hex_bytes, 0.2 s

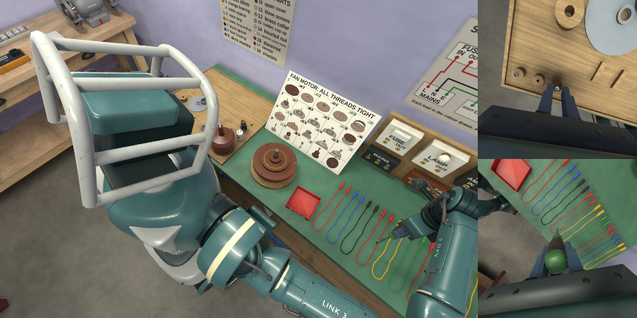R 440 656 154, 0 100 0, 94 0 35, 29. L -400 878 849, 0 100 0, 82 0 -57, 17. Base. Camera 928, -3 85 52, 100 3 0

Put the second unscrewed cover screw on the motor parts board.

800800800800800800FF1808834731800802872D89800800800
